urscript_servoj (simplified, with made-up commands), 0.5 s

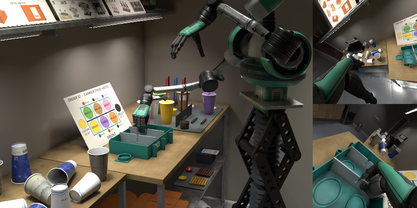R joints 28 27 -11 58 70 -70 -74, 532 -281 69, 5 8 -100, 51 86 10, 1, tips 15 36 124, 24 53 126, 5 52 126, -10 43 56, -22 42 51. L joints 113 60 -77 120 -96 94 -121, 412 179 530, 0 0 -100, -100 0 0, 96, tips 15 12 123, 21 -106 124, 4 -106 125, -13 -107 122, -28 -104 102. Torso joints 446. Base. Camera 799 1697 754, -16 -95 -26, -99 17 -1
right: servoj([0.4968, 0.4776, -0.1971, 1.0205, 1.2219, -1.2183, -1.2856])
right: rq_move(253)
right: set_thumb([0.015, 0.036, 0.124])
right: set_index([0.024, 0.053, 0.126])
right: set_middle([0.005, 0.052, 0.126])
right: set_ring([-0.010, 0.043, 0.056])
right: set_little([-0.022, 0.042, 0.051])
left: servoj([1.9675, 1.0486, -1.3453, 2.0992, -1.6742, 1.6394, -2.1079])
left: rq_move(0)
left: set_thumb([0.015, 0.012, 0.123])
left: set_index([0.021, -0.106, 0.124])
left: set_middle([0.004, -0.106, 0.125])
left: set_ring([-0.013, -0.107, 0.122])
left: set_little([-0.028, -0.104, 0.102])
set_torso([0.446])
set_base([0.000, 0.000, 0.0000])

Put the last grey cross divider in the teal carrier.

right: servoj([0.4844, 0.5220, -0.1836, 1.1627, 1.2206, -1.2846, -1.1732])
right: rq_move(194)
right: set_thumb([0.015, 0.025, 0.124])
right: set_index([0.024, 0.067, 0.126])
right: set_middle([0.005, 0.066, 0.126])
right: set_ring([-0.010, 0.042, 0.058])
right: set_little([-0.021, 0.041, 0.051])
